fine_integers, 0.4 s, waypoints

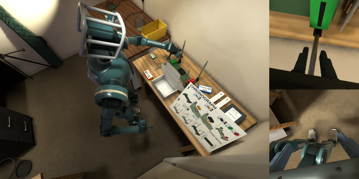R 203 -210 625, 12 43 -90, 12 -90 -41, 104. L 583 347 922, 60 21 -77, -34 94 -1, 26. Base. Camera 260 -511 1896, -11 47 -87, 99 -1 -13
20262,-21008,62525,-26954,-1334,-1975,10400,58340,34742,92161,-4322,24206,1456,2620,0,0,0

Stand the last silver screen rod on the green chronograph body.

20263,-21009,62524,-26954,-1334,-1975,10400,51268,32219,96701,-3986,24252,1697,2620,17,-2,-3
